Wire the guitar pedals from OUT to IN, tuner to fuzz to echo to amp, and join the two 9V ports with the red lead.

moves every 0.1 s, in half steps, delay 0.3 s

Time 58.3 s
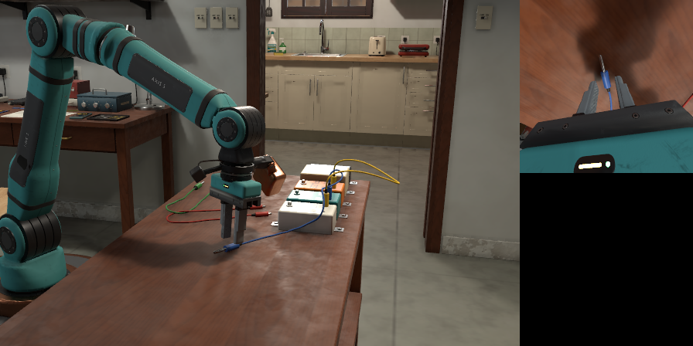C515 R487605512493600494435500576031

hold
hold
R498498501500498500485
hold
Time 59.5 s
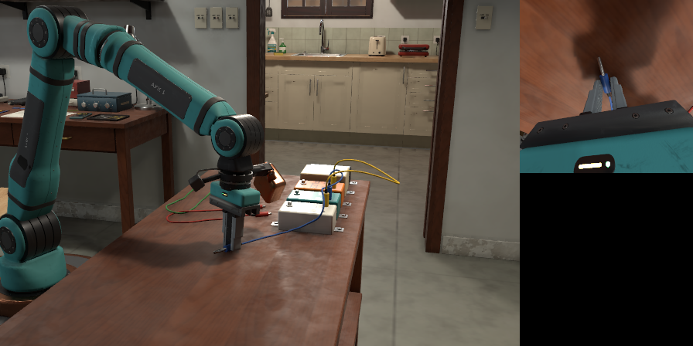C515 R487608512495600496437500578016

R499496503492536514500
R498498501491532521500
R498498501489528528500
R498498501489526532500
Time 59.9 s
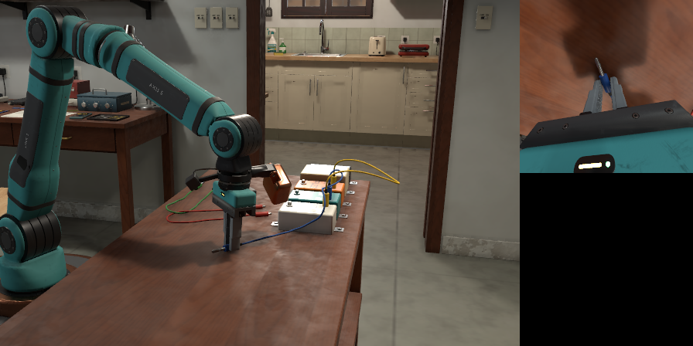C515 R487608512493600497458500591016

R498496501490524534500
R498494501490522534500
R497496503493518533500
R496496501494516528500
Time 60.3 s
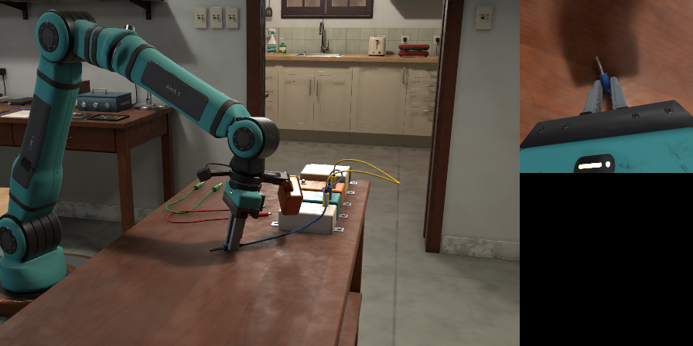C515 R487608512478597494472500596016

R498498501496510519500
R498498501
hold
hold
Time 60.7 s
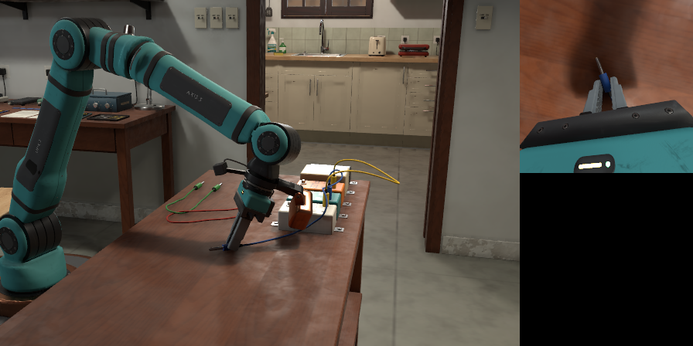C515 R487608512459591493483500598016

R498496501500500500484
hold
hold
hold
